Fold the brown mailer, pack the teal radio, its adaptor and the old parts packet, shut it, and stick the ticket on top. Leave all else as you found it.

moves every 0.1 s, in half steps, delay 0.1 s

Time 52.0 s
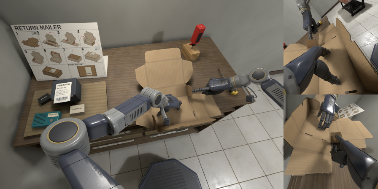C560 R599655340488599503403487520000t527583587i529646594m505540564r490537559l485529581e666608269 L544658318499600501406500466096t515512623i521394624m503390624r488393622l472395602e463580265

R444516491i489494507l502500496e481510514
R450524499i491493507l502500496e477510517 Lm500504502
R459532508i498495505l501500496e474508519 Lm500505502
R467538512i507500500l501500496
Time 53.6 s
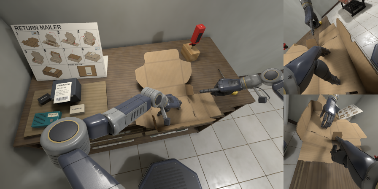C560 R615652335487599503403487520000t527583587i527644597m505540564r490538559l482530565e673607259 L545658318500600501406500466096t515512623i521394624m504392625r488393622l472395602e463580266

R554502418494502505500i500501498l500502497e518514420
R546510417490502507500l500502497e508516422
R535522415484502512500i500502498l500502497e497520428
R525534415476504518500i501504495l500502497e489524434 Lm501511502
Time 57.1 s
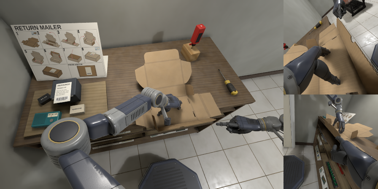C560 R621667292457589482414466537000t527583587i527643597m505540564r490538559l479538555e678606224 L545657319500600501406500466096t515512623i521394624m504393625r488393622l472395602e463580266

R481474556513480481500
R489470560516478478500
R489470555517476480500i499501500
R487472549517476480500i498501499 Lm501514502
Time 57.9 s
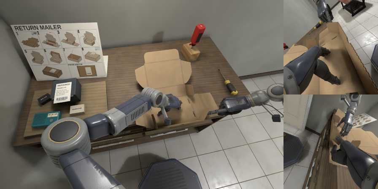C560 R614657314488599494401488501000t527583587i526644596m505540564r490538559l479538555e682595254 L545657319500600501406500466096t515512623i521394624m504394625r488393622l472395602e463580266

R451490521507492492500i501504495
R442500508503496498500i503504495e482498540
R439508495i504504495
R444512481i504503495 Lm502514501
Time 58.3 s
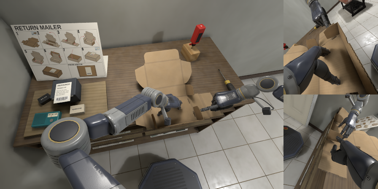C560 R605655319495600499400495492000t527583587i526646594m505540564r490538559l479538555e679593265 L545657319500600501406500466096t515512623i521394624m504394625r488393622l472395602e463580266

R450516469i503503494
R460518460i501504494
R471520457i499504494e500510490 Lm501512502
R482516466i497503495e502504493
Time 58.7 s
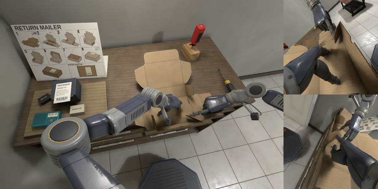C560 R594659314495600499400495492000t527583587i529649590m505540564r490538559l479538555e677595267 L545658319500600501406500466096t515512623i521394624m505395625r488393622l472395602e463580266

Ri496500500 Lm501511502
R510492510i496497505 Lm500511503
R533474535i499496506
R549466543i502495507 Lm500511503
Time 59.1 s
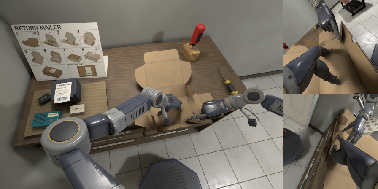C560 R594659312495600499400495492000t527583587i524649590m505540564r490538559l479538555e678595266 L545657319500600501406500466096t515512623i521394624m504395625r488393622l472395602e463580266

R558468539i503496505 Lm500510502
R564476523i502497503e515480487
R568486508497502500500i501498502e519482476
R558496492491506504500e516496468
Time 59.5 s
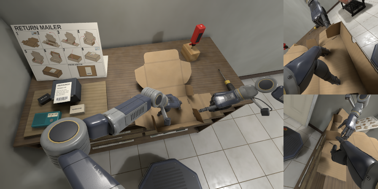C560 R605653318495600499400495492000t527583587i527644596m505540564r490538559l479538555e680592264 L545657318500600501406500466096t515512623i521394624m504395625r488393622l472395602e463580266

R543508478484512509500
R530516470478514511500 Lm501509503
R524520468474516512500i500501499
R521518465472518513500
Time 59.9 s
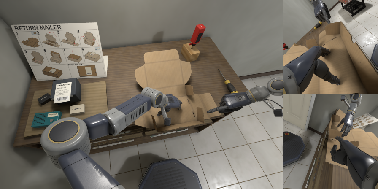C560 R616655313487598487401488502000t527583587i527643597m505540564r490538559l479538555e682595255 L545657318500600501406500466096t515512623i521394624m504395625r488393622l472395602e463580266

R517518463473518514500 Lm500508502
R517518463473516514500e500516473 Lm500508502
R518518464472516513500
R516516464472518513500
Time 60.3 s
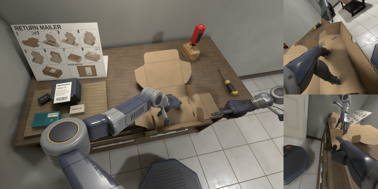C560 R620658306476593472404480517000t527583587i527644596m505540564r490538559l479538555e682598250 L545657318500600501406500466096t515512623i521394624m504395626r488393622l472395602e463580266

R514514462473518514500
R514512462473518514500 Lm500507502
R513510463473518514500
R512510462472516513500e496510474
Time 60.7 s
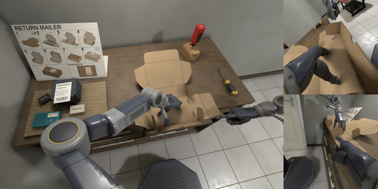C560 R623661297461582458410475534000t527583587i527644596m505540564r490538559l479538555e681602242 L545657318500600501406500466096t515512623i521394624m504395626r488393622l472395602e463580266

R512510462472516513500e497508475
R508506474480512510500 Lm500506501
R502502489
hold
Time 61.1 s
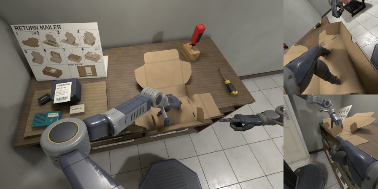C560 R625663290448569449417474550000t527583587i527644596m505540564r490538559l479538555e680605237 L545657318500600501406500466096t515512623i521394624m504394625r488393622l472395602e463580266

R499500498500500500500 Lm501506502
hold
hold
hold
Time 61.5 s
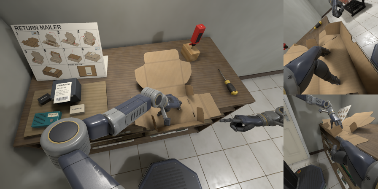C560 R625663289448568449417474550000t527583587i527644596m505540564r490538559l479538555e680605236 L545657318500600501406500466096t515512623i521394624m504394625r488393622l472395602e463580266

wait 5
Lm500506503
hold
R506518498495506504500
R514544495489514508500
R520554497484518512500 Lm500506502
R522550503482520513500
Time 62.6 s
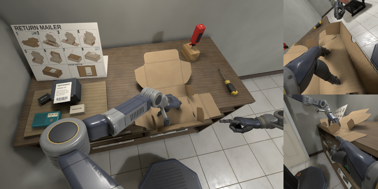C560 R628670289440562449423474559000t527583587i527644596m505540564r490538559l479538555e677609237 L545657318500600501406500466096t515512623i521394624m504394626r488393622l472395602e463580265

R515538514485516511500e481520529
R501526524490512507500e484512536 Lm500505502
R484514536495506504500
R475504543
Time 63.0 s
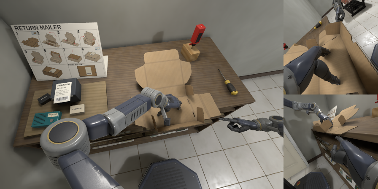C560 R629676293432553450431474568000t527583587i527644596m505540564r490538559l479538555e673612242 L545657318500600501406500466096t515512623i521394624m504394626r488393622l472395602e463580265

R480480537505498494500 Lm500505501
R492452523512498486500
R501436512519494481500e539460469
R500438507522490479500i500499501e539456479
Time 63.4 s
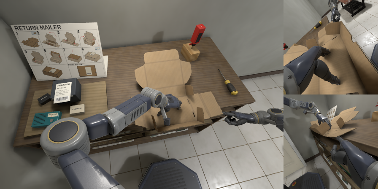C560 R626668300438563453427475564000t527583587i526644597m505540564r490538559l479538555e676609243 L545658318500600501406500466096t515512623i521394624m504394625r488393622l472395602e463580266

R495444511523488481500e531460488
R491448514524486482500i502499500e524466495
R485452516527484486500i503500499e518470504
R479456518528482487500i504502497
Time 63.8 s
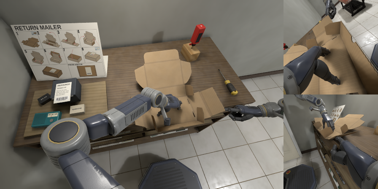C560 R625659303451577459419476553000t527583587i526642598m505540564r490538559l479538555e681602242 L545658318500600501406500466096t515512623i521394624m504394625r488393622l472395602e463580266

R474458519527482490500i505503498 Lm500504502
R469460518527482493500i503500500
R463462517527482493500i501501500
R456466517525482494500i499502497e503486525 Lm500504503
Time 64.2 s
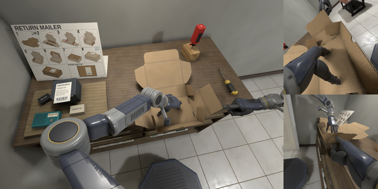C560 R619649308463588472410473534000t527583587i529642599m505540564r490538559l479538555e684597246 L545657318500600501406500466096t515512623i521394624m504394625r488393622l472395602e463580266

R448472513522484496500i497504495e500490527
R444476511520486497500i495504494e496494528
R440480509518488494500i495504494
R439486508513490491500i497504494
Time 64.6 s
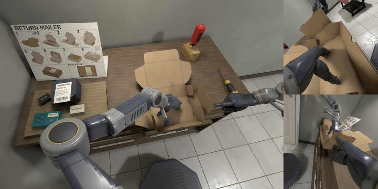C560 R607644312469593482406473519000t527583587i524643598m505540564r490538559l479538555e683595252 L544657318500600501406500466096t515512623i521394624m504394626r488393622l472395602e463580265

R438490503510490490500i501504495
R440490502509490489500i505504495e491482549 Lm500504501
R457494502509494491500i509503495e494482536
R480498500i511503495
